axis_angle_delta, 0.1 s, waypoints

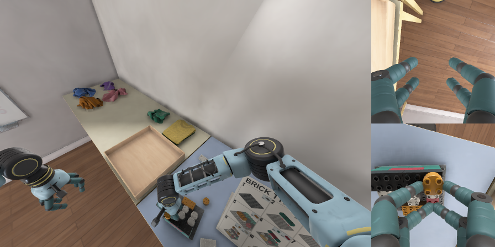R 306 58 85, 1 3 -100, 54 84 3, 25, tips 18 -20 130, 19 21 130, -19 5 126, -19 -5 126. L 328 420 221, 1 0 -100, -86 51 -1, 45, tips 18 31 131, 19 -30 131, -19 -31 131, -19 30 131. Base. Camera 135 -1 738, 74 -2 -67, -3 -100 0

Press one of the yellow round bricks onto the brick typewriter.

right position: 0.0 0.0 0.7; rotation: -0.62 -0.78 0.00 0.6; gripper: 3.4; thumb: 0.0 -0.7 0.0; index: 0.0 0.7 0.0; middle: 0.0 1.0 0.1; ring: 0.0 -1.1 0.1
left position: 0.0 0.1 0.0; rotation: 0.01 -0.82 0.57 0.6; gripper: 4.5; thumb: 0.0 0.0 0.0; index: 0.0 0.0 0.0; middle: 0.0 0.0 0.0; ring: 0.0 -0.1 0.0
base: 0.0 0.0 0.0
